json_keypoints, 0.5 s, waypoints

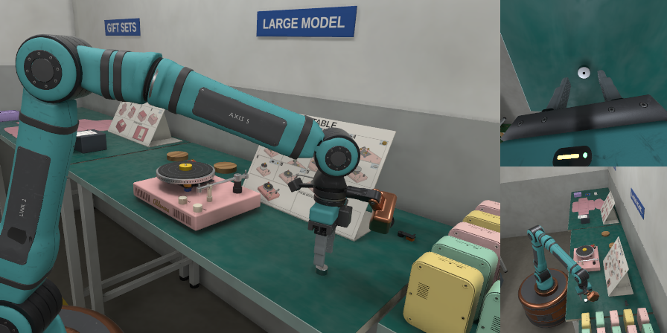R 758 -57 48, 0 0 -100, 48 88 0, 52. Base. Camera 579 -756 460, 2 95 -30, 100 -1 3
{"arm": {"points": [758.8, -57.2, 167.9, 741.1, -88.6, 47.9, 775.5, -25.4, 47.9]}, "base": [0.0, 0.0, 0.000]}

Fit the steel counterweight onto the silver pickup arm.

{"arm": {"points": [758.3, -55.9, 135.2, 746.5, -90.1, 15.3, 769.9, -22.1, 15.2]}, "base": [0.2, 0.1, 0.000]}
